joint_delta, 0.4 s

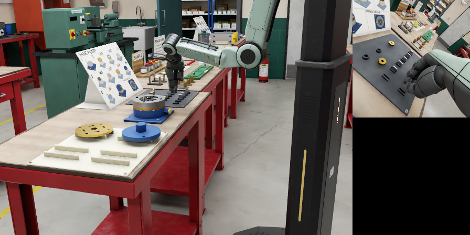R joints -10 5 97 -38 -86 68, 573 -34 80, 4 -5 -100, 50 -86 6, 0, tips 20 47 149, 31 66 150, 8 64 151, -13 50 69. Torso joints 813. Base. Camera -507 1352 490, 58 -76 -30, -80 -60 -2

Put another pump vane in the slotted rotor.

R394472626532468371500t501514495i498493497m500493497r500502499 B500500500
